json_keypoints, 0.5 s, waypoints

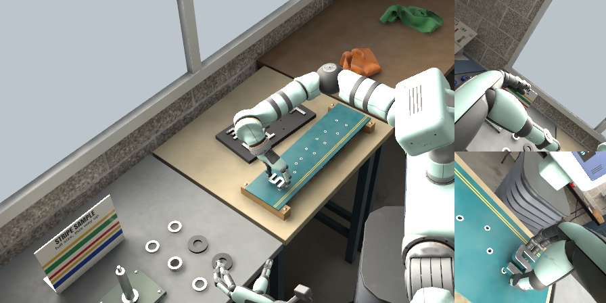R 459 -164 63, 0 0 -100, -88 47 0, 43, tips 13 11 105, 18 66 105, 4 66 105. L 435 331 370, 28 -95 -16, -96 -28 -3, 81, tips 13 10 103, 18 -89 104, 3 -89 105. Base. Camera 266 885 1292, 22 -66 -72, -97 -24 -7
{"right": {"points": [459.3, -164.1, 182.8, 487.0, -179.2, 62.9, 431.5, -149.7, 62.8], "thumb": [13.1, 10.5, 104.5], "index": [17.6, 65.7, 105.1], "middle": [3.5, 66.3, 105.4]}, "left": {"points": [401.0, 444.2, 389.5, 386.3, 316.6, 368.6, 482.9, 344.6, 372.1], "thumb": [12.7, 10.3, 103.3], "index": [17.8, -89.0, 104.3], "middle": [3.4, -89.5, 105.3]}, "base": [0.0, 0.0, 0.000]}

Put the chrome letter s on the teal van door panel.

{"right": {"points": [459.7, -163.4, 176.1, 481.0, -175.1, 56.2, 438.4, -152.5, 56.1], "thumb": [14.1, 23.8, 102.6], "index": [17.5, 57.7, 103.7], "middle": [3.5, 61.7, 104.4]}, "left": {"points": [400.9, 444.1, 389.6, 386.3, 316.5, 368.6, 482.8, 344.5, 372.1]}, "base": [0.0, 0.1, 0.000]}
